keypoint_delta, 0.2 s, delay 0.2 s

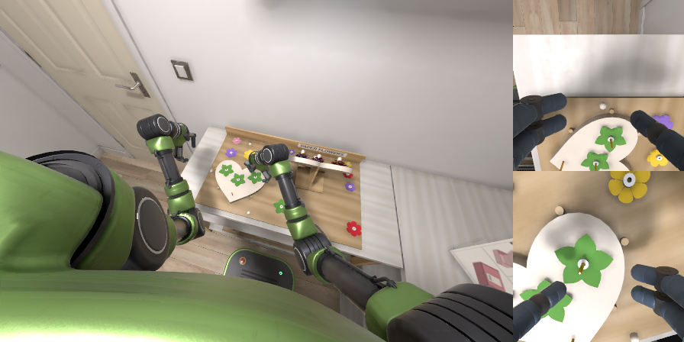R 8 726 409, 0 100 0, 83 0 -55, 62, tips 0 -40 139, 12 39 140, -12 39 140. L -307 641 479, 0 100 0, 36 0 93, 61, tips 0 40 139, 12 -39 140, -12 -39 140. Base. Camera 811, 0 86 51, 100 0 0

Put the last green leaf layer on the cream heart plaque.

R566511416519501513484500487t500500500i500500500m500500500 L501499499499500500499500500t500500500i500500500m500500500 B500500500
